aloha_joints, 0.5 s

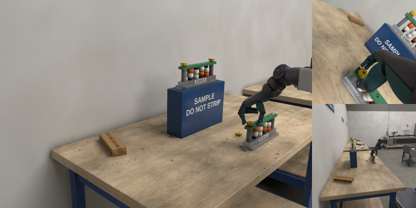R joints 15 87 66 27 -62 -52, 664 -79 118, -1 -2 -100, 88 48 -1, 38, tips 15 21 122, 23 74 123, 6 74 123, -8 31 79, -18 32 70. Torso joints 697. Base. Camera -78 921 526, 79 -55 -27, -58 -82 0
[0.265, 1.520, 0.066, 0.477, -1.079, -0.905, 0.41, 0.015, 0.021, 0.122, 0.023, 0.074, 0.123, 0.006, 0.074, 0.123, -0.008, 0.031, 0.079, -0.018, 0.032, 0.070, 0.697, 0.000, 0.000, 0.000]

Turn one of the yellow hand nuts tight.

[0.304, 1.527, 0.161, 0.635, -1.611, -1.696, 0.27, 0.015, 0.027, 0.122, 0.023, 0.066, 0.123, 0.006, 0.067, 0.123, -0.008, 0.031, 0.078, -0.018, 0.032, 0.070, 0.697, 0.000, 0.000, 0.000]
